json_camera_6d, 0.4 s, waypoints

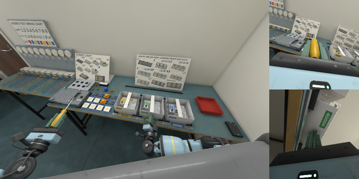R 122 201 663, 20 -65 73, -54 -70 -47, 5. L -387 140 467, 4 -67 74, 100 2 -3, 26. Base. Head -8 42. Camera 638, 0 -74 -67
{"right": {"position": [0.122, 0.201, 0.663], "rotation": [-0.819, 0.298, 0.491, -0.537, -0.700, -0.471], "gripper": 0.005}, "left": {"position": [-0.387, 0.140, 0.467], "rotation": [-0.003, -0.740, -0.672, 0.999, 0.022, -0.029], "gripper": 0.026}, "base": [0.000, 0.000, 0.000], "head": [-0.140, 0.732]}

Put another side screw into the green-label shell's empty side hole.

{"right": {"position": [0.124, 0.200, 0.664], "rotation": [-0.928, -0.367, -0.067, 0.312, -0.666, -0.677], "gripper": 0.000}, "left": {"position": [-0.386, 0.139, 0.468], "rotation": [-0.002, -0.741, -0.672, 0.999, 0.022, -0.028], "gripper": 0.000}, "base": [-0.001, 0.000, 0.000], "head": [-0.141, 0.730]}
